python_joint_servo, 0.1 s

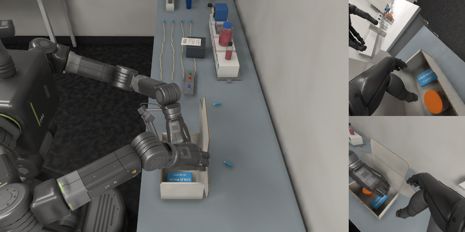R joints 119 52 -110 88 109 -50 22, 571 -222 293, -5 29 -96, 96 28 3, 89, tips 15 -4 124, 21 98 125, 4 102 125, -13 102 122, -27 96 107. L joints 68 5 -52 73 64 -72 -36, 559 -86 154, 23 -2 -97, -11 99 -5, 89, tips 15 4 124, 21 -98 126, 4 -102 125, -12 -102 122, -28 -102 104. Torso joints 287. Base. Camera 547 -732 1018, -1 69 -72, 100 1 0
right.servo_j([2.084, 0.905, -1.925, 1.536, 1.895, -0.876, 0.383])
right.gripper.move(0.089)
right.move_thumb(0.015, -0.004, 0.124)
right.move_index(0.021, 0.098, 0.125)
right.move_middle(0.004, 0.102, 0.125)
right.move_ring(-0.013, 0.102, 0.122)
right.move_little(-0.027, 0.096, 0.107)
left.servo_j([1.179, 0.094, -0.907, 1.279, 1.118, -1.263, -0.624])
left.gripper.move(0.089)
left.move_thumb(0.015, 0.004, 0.124)
left.move_index(0.021, -0.098, 0.126)
left.move_middle(0.004, -0.102, 0.125)
left.move_ring(-0.012, -0.102, 0.122)
left.move_little(-0.028, -0.102, 0.104)
torso.move(0.287)
base.move(0.000, 0.000, 0.000)

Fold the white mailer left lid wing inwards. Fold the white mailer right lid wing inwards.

right.servo_j([2.009, 0.981, -1.948, 1.520, 1.855, -0.664, 0.481])
right.gripper.move(0.066)
right.move_thumb(0.015, 0.010, 0.124)
right.move_index(0.021, 0.087, 0.125)
right.move_middle(0.004, 0.089, 0.125)
right.move_ring(-0.013, 0.091, 0.122)
right.move_little(-0.027, 0.085, 0.109)
left.servo_j([1.121, 0.252, -0.801, 1.500, 1.113, -1.283, -0.364])
left.gripper.move(0.067)
left.move_thumb(0.015, -0.009, 0.125)
left.move_index(0.021, -0.086, 0.126)
left.move_middle(0.004, -0.090, 0.125)
left.move_ring(-0.012, -0.091, 0.122)
left.move_little(-0.028, -0.094, 0.107)
